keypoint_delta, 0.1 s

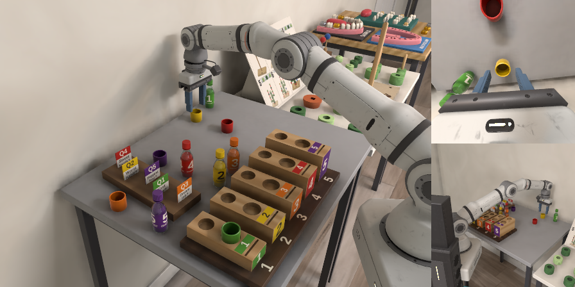R -57 577 1133, 0 100 0, -60 0 -80, 55. Base. Camera 1417, 1 54 84, 100 -1 0

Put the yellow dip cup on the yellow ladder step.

R500503501
